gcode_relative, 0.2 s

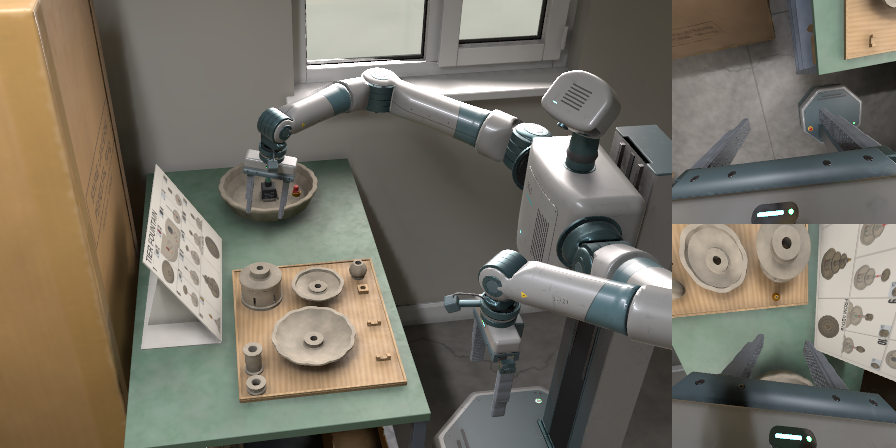R 734 -331 166, 15 -5 -99, 97 -20 15, 74. L 346 392 233, 0 0 -100, 0 -100 0, 128. Base. Camera 757 1366 1321, -10 -81 -58, -99 12 0

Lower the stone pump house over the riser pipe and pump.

T1 G91 G1 X4.1 Y29.0 Z-1.0 A8.1 B-1.0 C-2.0 S74.3
